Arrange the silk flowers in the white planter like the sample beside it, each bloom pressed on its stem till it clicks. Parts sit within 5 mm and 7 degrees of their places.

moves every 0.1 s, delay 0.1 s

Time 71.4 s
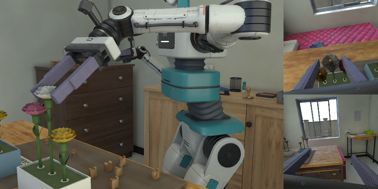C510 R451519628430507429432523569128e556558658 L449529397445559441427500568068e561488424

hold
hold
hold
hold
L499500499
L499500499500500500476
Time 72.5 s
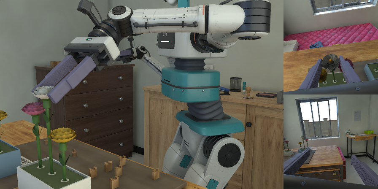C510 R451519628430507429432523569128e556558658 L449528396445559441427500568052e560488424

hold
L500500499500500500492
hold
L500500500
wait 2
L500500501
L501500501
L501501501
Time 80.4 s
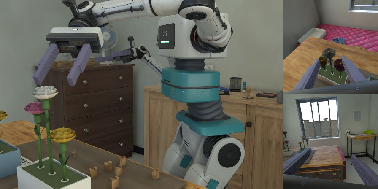C510 R451519628430507429431523569128e556559658 L452521407482559421402499521068e531476433

L497512481
L496513482
L497512483
L497511485
L498506491
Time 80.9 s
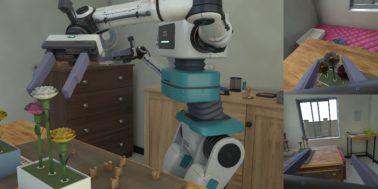C510 R451519628430507429432523569128e556559658 L450527397482559421403500522068e534479430

hold
hold
hold
L498500498502500499500
L496500496503500498477
hold
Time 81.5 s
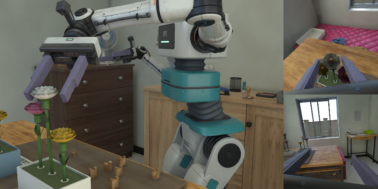C510 R451519628430507429432523569128e556559658 L450528395482560422403501522068e534480430

L498501500
hold
L500500500
hold
hold
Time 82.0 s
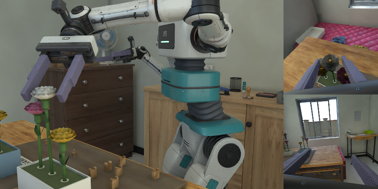C510 R451519628430507429432523569128e556559658 L449529395483561423403502523068e533479430

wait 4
L500500500500500500492
hold
hold
L502500502499500501500
L504500504498500502500
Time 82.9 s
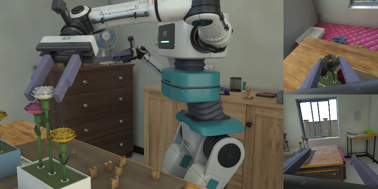C510 R451519628430507429432523569128e556559658 L449529395483561423403501523051e534480430

L503501503498500502500
L501501501499500501509
hold
hold
L500500500
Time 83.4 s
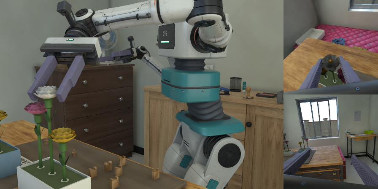C510 R451519628430507429432523569128e556559658 L450528396481559421403500523052e535480430

L500500500500500499516
hold
L500500500500500500500
hold
hold
hold
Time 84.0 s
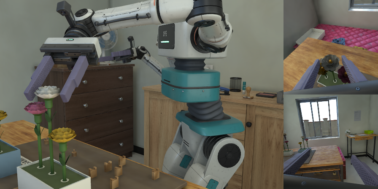C510 R451519628430507429432523569128e556559658 L450529396482559421403500523068e534480430

hold
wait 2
L502492509
L505484520500500500506
L507476532e499486504
L508470538500500500523
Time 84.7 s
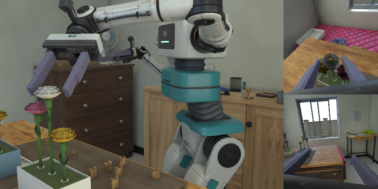C510 R451519628430507429432523569128e556559658 L452524402482559421403500523068e535477431

L508467539
L508468536500500500532
L507474529
L505482520
L502490510
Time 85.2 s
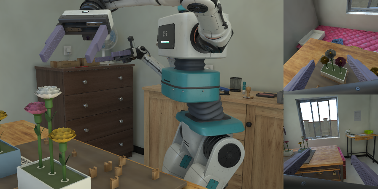C510 R451519628430507429432523569128e556559658 L456508420481558421403500523100e532470434

hold
hold
hold
hold
hold
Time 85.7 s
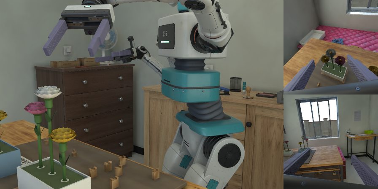C510 R451519628430507429432523569128e556559658 L456507422481558421403500523100e532469434

hold
hold
hold
hold
hold
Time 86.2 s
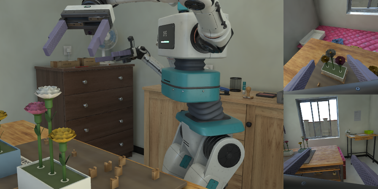C510 R451519628430507429432523569128e556559658 L456507422481558421403500523100e532469434

done
